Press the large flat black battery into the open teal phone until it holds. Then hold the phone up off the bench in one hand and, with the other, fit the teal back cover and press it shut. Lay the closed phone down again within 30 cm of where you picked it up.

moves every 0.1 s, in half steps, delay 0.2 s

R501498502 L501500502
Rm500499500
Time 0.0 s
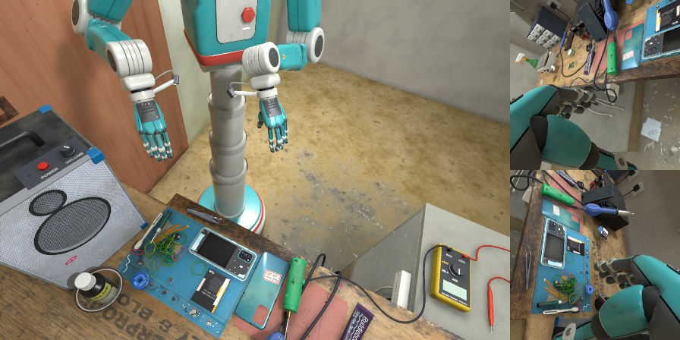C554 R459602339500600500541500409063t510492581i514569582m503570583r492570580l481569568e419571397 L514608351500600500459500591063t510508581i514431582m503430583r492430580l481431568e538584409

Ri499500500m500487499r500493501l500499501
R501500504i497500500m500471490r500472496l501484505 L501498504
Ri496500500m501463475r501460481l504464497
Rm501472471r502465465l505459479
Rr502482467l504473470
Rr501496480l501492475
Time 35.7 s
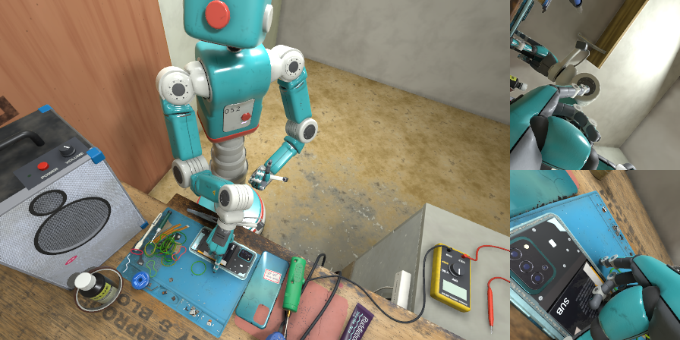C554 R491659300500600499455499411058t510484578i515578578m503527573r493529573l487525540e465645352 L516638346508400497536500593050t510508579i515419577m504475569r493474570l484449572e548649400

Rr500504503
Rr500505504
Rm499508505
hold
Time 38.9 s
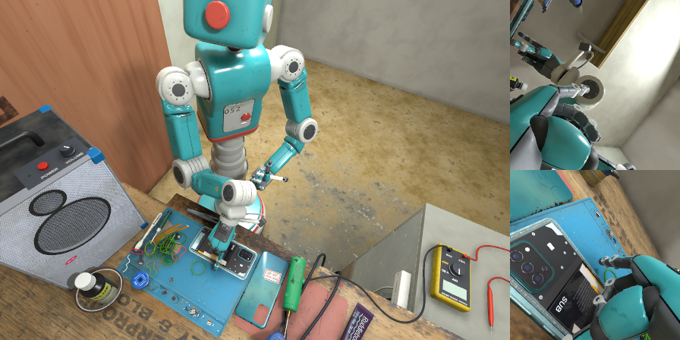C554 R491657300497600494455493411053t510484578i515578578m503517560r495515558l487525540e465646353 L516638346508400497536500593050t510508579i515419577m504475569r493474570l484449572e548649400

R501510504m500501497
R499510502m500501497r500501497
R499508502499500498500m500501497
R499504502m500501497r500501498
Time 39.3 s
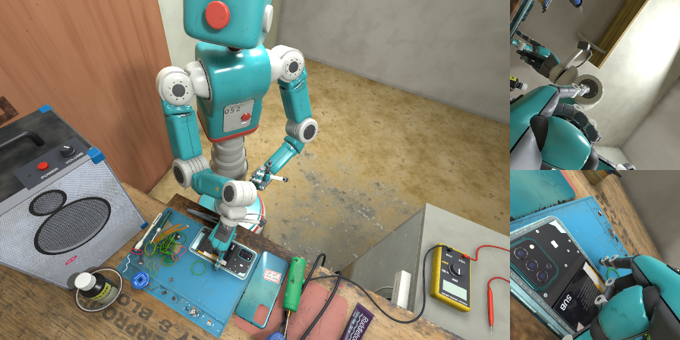C554 R491659301497600494455493411054t510484578i515578578m503518556r495515555l487525540e465646353 L516638346508400497536500593050t510508579i515419577m504475569r493474570l484449572e548649400

R501502502m500501497r500501497
Rt500502501m500501497
Rt500504502m500501497r500501497
R499500502t501506503m500501497r500501497
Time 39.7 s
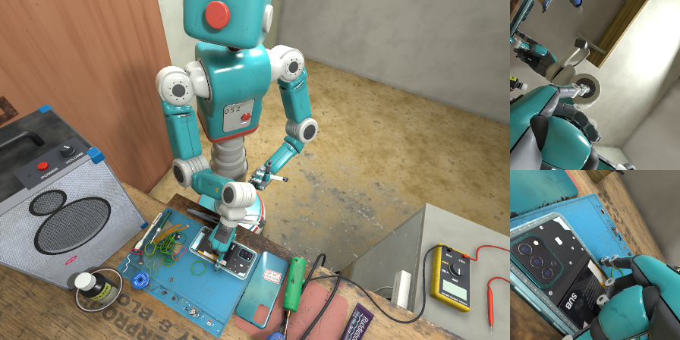C554 R492660301498600494455494411054t510484578i515578578m503520551r495516550l487525540e465647354 L516638346508400497536500593050t510508579i515419577m504475569r493474570l484449572e548649400

Rt502507503m500501497
Rt501508503i497492501m501509499r499510494
Rt501512501i495481495
Rt500516497i496481494r499508497
Rt500517497i498492500
Rt500516502i500493506m500500499r500501499l500500499
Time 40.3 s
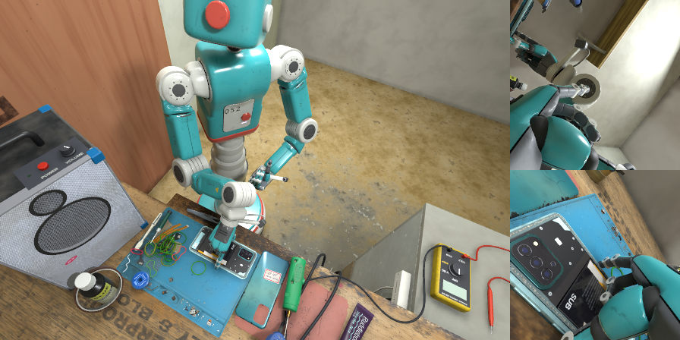C554 R492659301498600494455494411051t510487579i511568578m504528549r494525543l486525540e465646354 L516638346508400497536500593050t510508579i515419577m504475569r493474570l484449572e548649400

Rt499518504i501481507m500500498r500500498l500500498
Rt499520504i502473503
Rt500521502i502476502m500500498r500500498
R496510499t501523499i503476499m500500498r500500498l500500498
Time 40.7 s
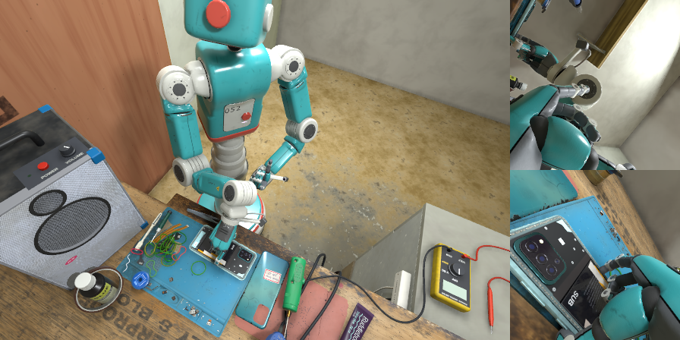C554 R492658301497600493455492411042t510496580i509568579m504529548r494527542l486525538e465646354 L516638346509400497536500593050t510508579i515419577m504475569r493474570l484449572e548649400

Rm500500498
Rm500500498r500500498
hold
Rt500523499m500500498r500500498l500500498
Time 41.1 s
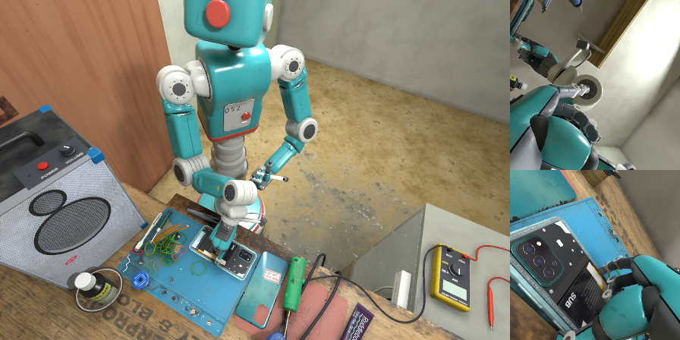C554 R492659301497600492455492411042t510495580i509567579m504529545r494527540l486525536e465646354 L516638346508400497536500593050t510508579i515419577m504475569r493474570l484449572e548649400

hold
hold
Rt500523499i503477499m500500498r499501499l500501499
hold
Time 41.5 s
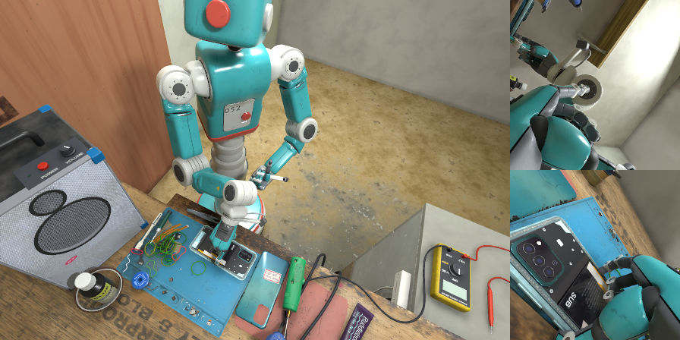C554 R492659301497600492455492411042t511496580i509567579m504529543r494526538l486525535e465646354 L516638346509400497536500593050t510508579i515419577m504475569r493474570l484449572e548649400

hold
hold
R496506499
R496504499
